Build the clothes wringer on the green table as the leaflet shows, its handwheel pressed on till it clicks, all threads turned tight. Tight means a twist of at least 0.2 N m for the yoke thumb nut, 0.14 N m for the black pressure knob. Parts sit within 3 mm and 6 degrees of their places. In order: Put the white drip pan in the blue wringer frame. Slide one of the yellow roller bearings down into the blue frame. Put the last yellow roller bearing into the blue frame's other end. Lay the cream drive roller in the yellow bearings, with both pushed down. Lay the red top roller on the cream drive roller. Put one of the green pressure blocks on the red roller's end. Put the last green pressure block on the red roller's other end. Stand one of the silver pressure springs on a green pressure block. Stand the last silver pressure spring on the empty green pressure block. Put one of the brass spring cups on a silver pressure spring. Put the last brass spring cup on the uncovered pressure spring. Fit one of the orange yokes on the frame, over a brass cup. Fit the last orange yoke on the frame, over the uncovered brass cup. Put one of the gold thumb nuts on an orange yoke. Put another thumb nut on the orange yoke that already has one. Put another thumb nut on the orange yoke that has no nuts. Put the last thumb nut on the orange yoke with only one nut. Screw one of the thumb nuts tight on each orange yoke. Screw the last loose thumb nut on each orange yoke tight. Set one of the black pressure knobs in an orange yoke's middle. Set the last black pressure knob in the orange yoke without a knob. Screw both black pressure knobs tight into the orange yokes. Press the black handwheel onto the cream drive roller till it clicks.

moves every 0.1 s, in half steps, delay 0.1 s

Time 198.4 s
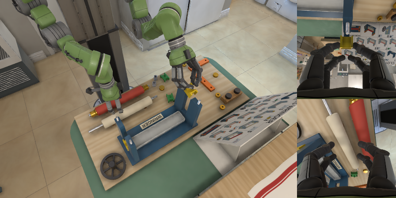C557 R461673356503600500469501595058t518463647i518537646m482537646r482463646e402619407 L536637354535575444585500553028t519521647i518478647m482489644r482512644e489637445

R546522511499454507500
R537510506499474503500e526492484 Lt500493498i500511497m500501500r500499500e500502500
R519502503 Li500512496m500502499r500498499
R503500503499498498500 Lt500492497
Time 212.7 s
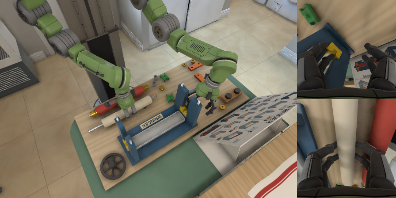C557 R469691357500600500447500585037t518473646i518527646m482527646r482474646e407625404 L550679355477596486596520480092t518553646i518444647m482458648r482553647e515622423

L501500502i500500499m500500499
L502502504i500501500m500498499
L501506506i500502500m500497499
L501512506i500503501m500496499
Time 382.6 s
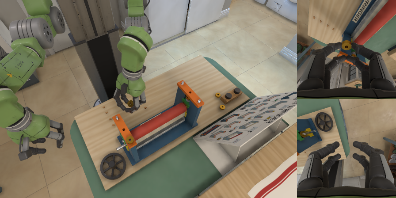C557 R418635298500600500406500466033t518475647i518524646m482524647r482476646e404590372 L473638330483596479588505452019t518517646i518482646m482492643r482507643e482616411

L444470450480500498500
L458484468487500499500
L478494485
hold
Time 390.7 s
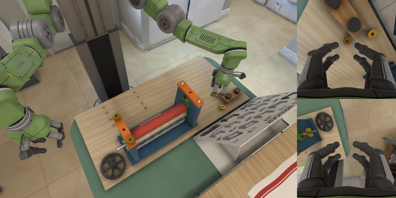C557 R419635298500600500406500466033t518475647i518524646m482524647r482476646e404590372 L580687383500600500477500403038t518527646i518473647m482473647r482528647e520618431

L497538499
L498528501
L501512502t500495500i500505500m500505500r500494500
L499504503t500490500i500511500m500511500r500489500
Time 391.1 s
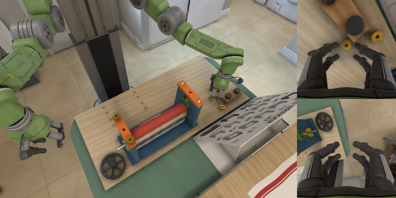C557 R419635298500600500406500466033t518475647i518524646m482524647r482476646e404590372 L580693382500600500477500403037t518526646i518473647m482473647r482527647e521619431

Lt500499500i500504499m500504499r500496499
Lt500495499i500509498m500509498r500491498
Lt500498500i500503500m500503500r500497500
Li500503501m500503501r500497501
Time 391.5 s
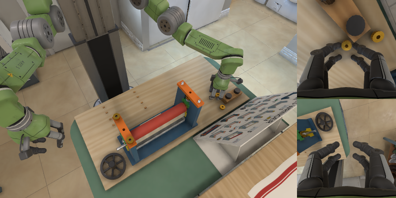C557 R419635298500600500406500466033t518475647i518524646m482524647r482476646e404590372 L580694383500600500477500403022t518520646i518481646m482482645r482518646e521619431

Lt500501501i500499501m500498501r500501501
Lt500498499i500505498m500503498r500496498
Lt500495498i500510496m500508497r500491497
Lt500493497i500511496m500510496r500490496
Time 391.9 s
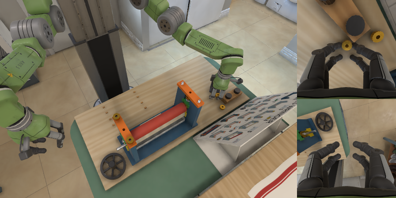C557 R419635298500600500406500466033t518475647i518524646m482524647r482476646e404590372 L580694383500600500477500403021t518519646i518482646m482485645r482515645e521619431

Lt500492498m500508498
Li500510497m500505499r500495499
hold
L496498502
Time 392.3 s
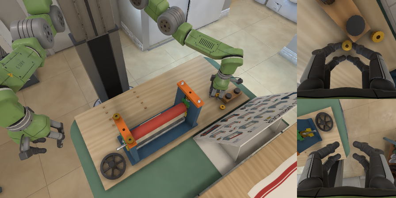C557 R419635298500600500406500466033t518475647i518524646m482524647r482476646e404590372 L580694383500600500477500403020t518518646i518483646m482492643r482507643e521619431

Li500511497
hold
L498498501
hold
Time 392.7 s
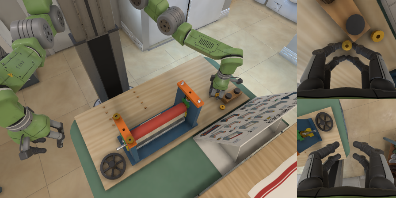C557 R419635298500600500406500466033t518475647i518524646m482524647r482476646e404590372 L580694382500600500477500403020t518518646i518483646m482492643r482507643e520619431

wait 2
L499496503
hold
L498494501
L498494501
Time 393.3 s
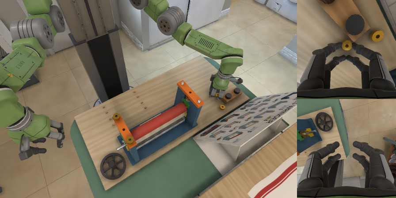C557 R419635298500600500406500466033t518475647i518524646m482524647r482476646e404590372 L580693382500600500477500403020t518519646i518483646m482492643r482507643e520619431

L498492501
hold
hold
L499498503
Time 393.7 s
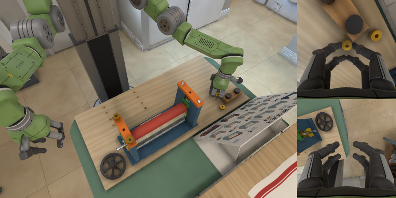C557 R419635298500600500406500466033t518475647i518524646m482524647r482476646e404590372 L580692382500600500477500403020t518519646i518483646m482492643r482507643e520619431

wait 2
L498488501
L497474499
L491450493502500499500
L479430487
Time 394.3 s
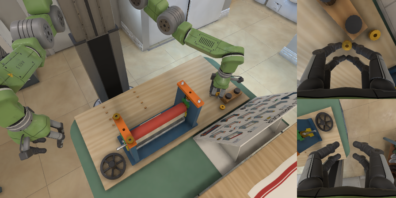C557 R419635298500600500406500466033t518475647i518524646m482524647r482476646e404590372 L580689382500600500477500403020t518519646i518483646m482492643r482507643e520618431

L467414475
L459408465501500502500
L454408459
L451412456
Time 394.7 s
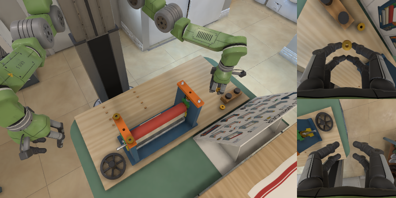C557 R419635298500600500406500466033t518475647i518524646m482524647r482476646e404590372 L573671376500600500477500403020t518519646i518483646m482492643r482507643e516612429

L447414453502500504500
L446416451
L446418449
L443422448
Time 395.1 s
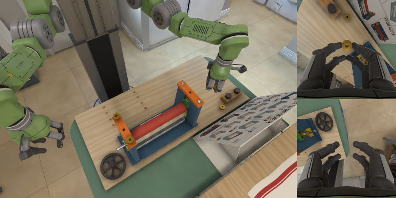C557 R419635298500600500406500466033t518475647i518524646m482524647r482476646e404590372 L562653366499600501477501403020t518519646i518483646m482492643r482507643e513604423

L439426446
L437434440
L435450434498500501500
L436464436
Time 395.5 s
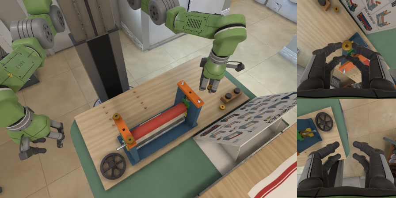C557 R419635298500600500406500466033t518475647i518524646m482524647r482476646e404590372 L549639353499600501477501403020t518519646i518483646m482492643r482507643e510595415

L448480450
L463492466
L480498485
hold
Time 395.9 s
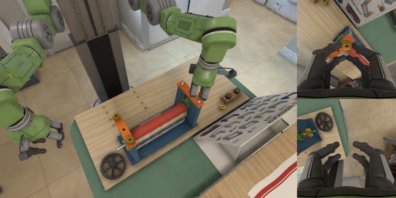C557 R418635298500600500406500466033t518475647i518524646m482524647r482476646e404590372 L539636343499600501477501403020t518519646i518483646m482492643r482507643e507593410

hold
hold
hold
hold
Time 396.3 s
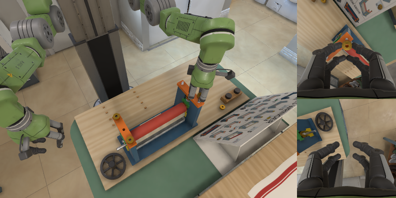C557 R419635298500600500406500466033t518475647i518524646m482524647r482476646e404590372 L539636343498600500477500403020t518519646i518483646m482492643r482507643e507593410

hold
L502500504
hold
hold
hold
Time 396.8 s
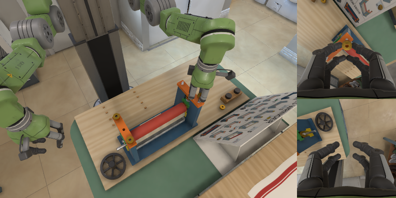C557 R419635298500600500406500466033t518475647i518524646m482524647r482476646e404590372 L539636343498600500477500403020t518519646i518483646m482492643r482507643e507593410

L499502503497502499500
L500506504
L502512504497500499500
L503514503
L502518504
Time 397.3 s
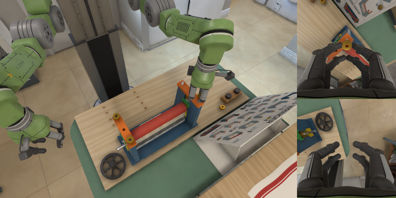C557 R419635298500600500406500466033t518475647i518524646m482524647r482476646e404590372 L539638343499600499476499403020t518519646i518483646m482492643r482507643e507596411

L502518504
L499516503
L499510503
hold
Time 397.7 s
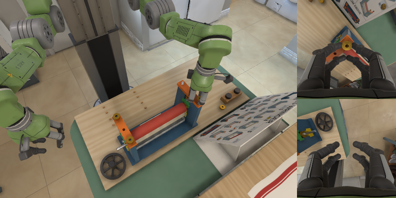C557 R419635298500600500406500466033t518475647i518524646m482524647r482476646e404590372 L540642343499600499476499403020t518519646i518483646m482492643r482507643e507598411

L500500504
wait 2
Lt500496499i500505499
Lt500499500i500500501m500501500r500499500
Lt500501500i500499500m500499500r500501500
Lt500502500i500498500m500498500r500502500
Lt500502499i500498499m500497500r500503500
Lt500503499i500497499m500496500r500504500
Lt500507500i500493500m500487502r500514502
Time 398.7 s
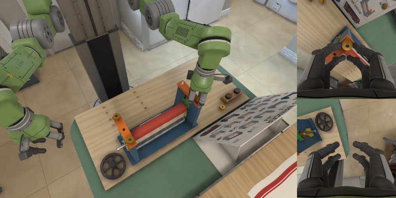C557 R419635298500600500406500466033t518475647i518524646m482524647r482476646e404590372 L540642343499600499476499403025t518522646i518480646m482490643r482509643e507599411

Lt500506500m500486502r500515502
Lt500503500m500488502r500513502
L499496503t500497500i500499500m500495502r500505502
L501486502t500497500i500501500r500502501
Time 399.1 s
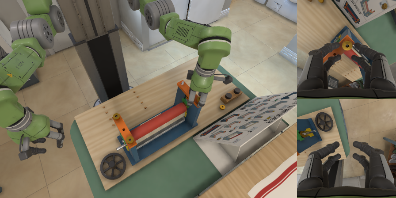C557 R419635298500600500406500466033t518475647i518524646m482524647r482476646e404590372 L540642343499600499476499403036t518526646i518475647m482476646r482524646e507599411

L508472503m500500501
L534458509500496500500
L561458515501492502500
L584484523503488501500
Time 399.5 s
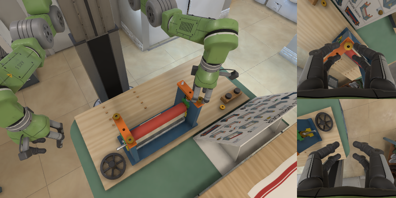C557 R418635298500600500406500466033t518475647i518524646m482524647r482476646e404590372 L546635344499600499479499402032t518524646i518476647m482476647r482524646e511593410

L594522531503484501500
L589558534502484499500
L576578535502486499500
L559590536499486498500
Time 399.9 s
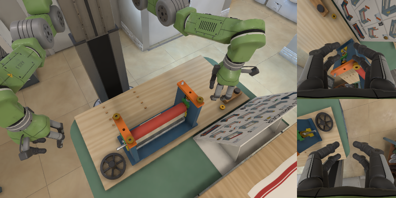C557 R419635298500600500406500466033t518475647i518524646m482524647r482476646e404590372 L565645350498600501490501401032t518524646i518476647m482476647r482524646e520596410

L548594536498488496500
L537602536498490496500
L535602535497490497500
L536604537497492497500
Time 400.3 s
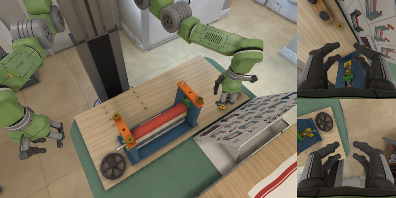C557 R419635298500600500406500466033t518475647i518524646m482524647r482476646e404590372 L574666357499600501498501400032t518524646i518476647m482476647r482524646e524606415

L536598537498494496500
L529578531499496498500
L522552521499496498500
L511524510
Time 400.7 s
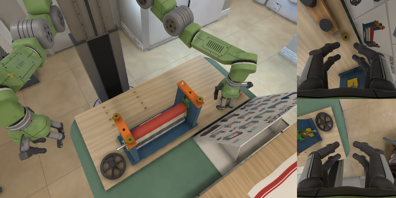C557 R419635298500600500406500466033t518475647i518524646m482524647r482476646e404590372 L581683363499600500502500400032t518524646i518476647m482476647r482524646e527610417

hold
L497498503
hold
hold
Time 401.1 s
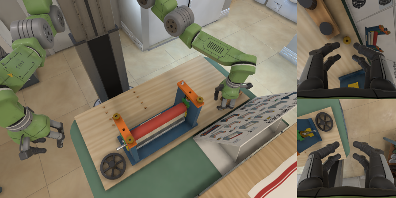C557 R419635298500600500406500466033t518475647i518524646m482524647r482476646e404590372 L581684363500600500502500400032t518524646i518476647m482476647r482524646e527611418

hold
hold
L498498501
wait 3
L499508503
L499522503
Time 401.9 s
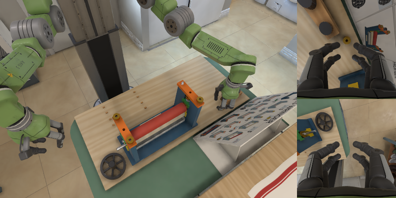C557 R419635298500600500406500466033t518475647i518524646m482524647r482476646e404590372 L582684363500600500502500400032t518524646i518476647m482476647r482524646e527611417

L499536503498500501500
L498540501
L498532501
L499518503t500498500i500503500m500503500r500498500
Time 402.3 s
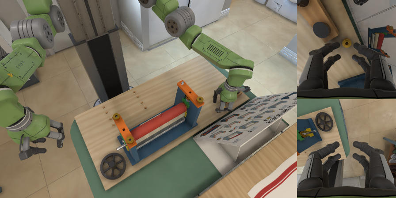C557 R419635298500600500406500466033t518475647i518524646m482524647r482476646e404590372 L582691363500600500502500400032t518524646i518476647m482476647r482524646e528611416

L497506503t500496500i500505500m500505500r500496500
L497500503t500496500
Lt500496500i500505500m500505500r500496500
Lt500496500i500504500m500504500r500496500
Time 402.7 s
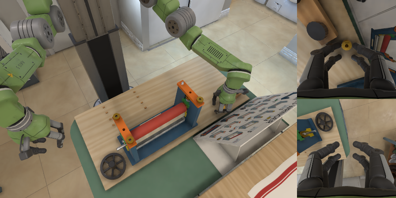C557 R419635298500600500406500466033t518475647i518524646m482524647r482476646e404590372 L582693363500600499502499400024t518521646i518480647m482481647r482521646e528611416

Lt500496500r500496500
Lt500498499i500505498m500504498r500497499
Lt500495498i500510496m500508497r500493497
Lt500494497i500512495m500509496r500491496
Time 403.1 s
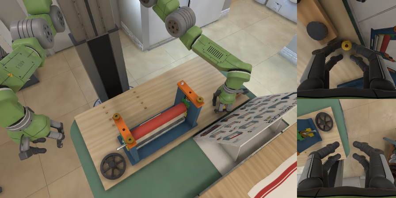C557 R419635298500600500406500466033t518475647i518524646m482524647r482476646e404590372 L582693363500600499502499400021t518519646i518482647m482485646r482516646e528611416

Lt500492497i500512496m500509497r500492497
hold
hold
L497496503m500501500r500499500
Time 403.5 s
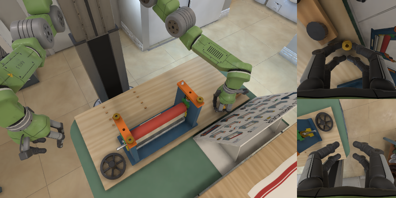C557 R419635298500600500406500466033t518475647i518524646m482524647r482476646e404590372 L582693363500600499502499400019t518519646i518483646m482494642r482509643e528611416

hold
hold
hold
R512500512497496499500e505518502 L497484503
R530502524497490497500e510528513 L494466502500498500500e498502501
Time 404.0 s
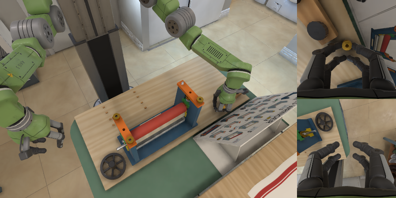C557 R419635298500600500406500466033t518475647i518524646m482524647r482476646e404591373 L582693363500600500502500400019t518518646i518483646m482494643r482508643e528611417

R555502542492484497500e515542530 L486438502500490500500e484512509
R575500553487480495500e517550540 L473412503500478500500e475510513
R586498559487476495500 L457400506500464500500
R589496560490476498500e524536531 L447396503500452500500
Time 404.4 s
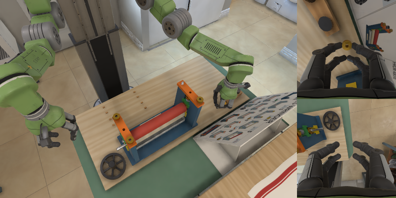C557 R432635306503600493411500454033t518475647i518524646m482524647r482476646e407600381 L578679363500600499513499401019t518518646i518483646m482494643r482508643e522614420

R591496559498476501500 L436402504500440500500
R590496557503474503500 L431406501501434502500
R588496558511474504500 L428410500501428502500
R580498559513476505500 L426416501501422502500
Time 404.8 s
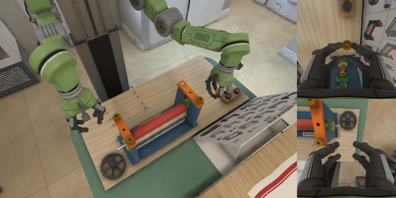C557 R452634319503600492421498439033t518475647i518524646m482524647r482476646e414601385 L565658364502600498554498416019t518518646i518483646m482494643r482508643e514614422

R556500550511480506500 L427426503501420502500
R534502538508486503500 L429432502501420502500
R514502522 L431442501501420502500
L430452500501420502500
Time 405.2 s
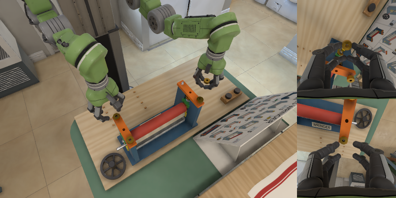C557 R463635328500600500430499429033t518475647i518524646m482524647r482476646e417598385 L550643364503600498591497459019t518518646i518483646m482494643r482508643e507609424

L430462493501420502500
L429472487501424502500
L436482482501438502500
L449492483501456502500
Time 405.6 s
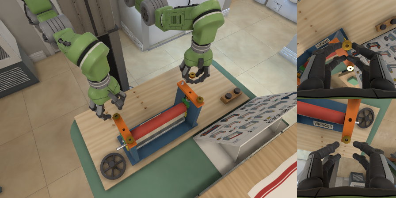C557 R463635328500600500430500429033t518475647i518524646m482524647r482476646e417598385 L536636362503600499599497514019t518518646i518483646m482494643r482508643e500602425

L471496489498478501500
L489498496498492501500
hold
L500500504
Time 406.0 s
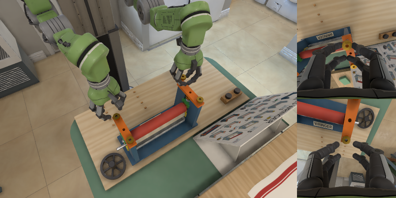C557 R463635328500600500430500429033t518475647i518524646m482524647r482476646e417598385 L531635359502600499596498529019t518518646i518483646m482494643r482508643e499602425

hold
Le500484500
R499500503 Le500482500
Re501504497 Le500486500
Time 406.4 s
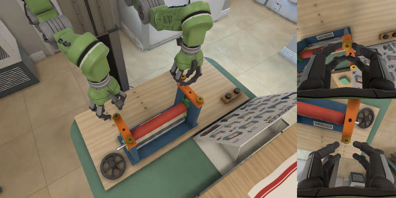C557 R463635328500600500430500429033t518475647i518524646m482524647r482476646e417598385 L531636360502600499596498528019t518518646i518483646m482494643r482508643e499602425

hold
hold
hold
R499498503
